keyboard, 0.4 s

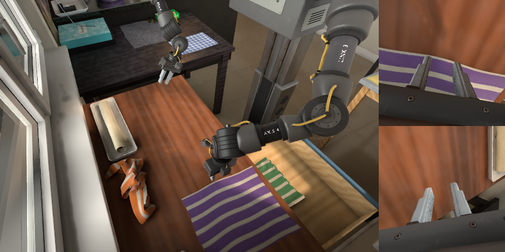R -144 695 916, -46 85 -27, -75 -53 -40, 30. L 104 760 397, -2 100 2, 90 0 44, 37. Camera 1606, -1 76 65, 100 1 0

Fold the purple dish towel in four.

L> d12 f14 s20 k1 l1 x5
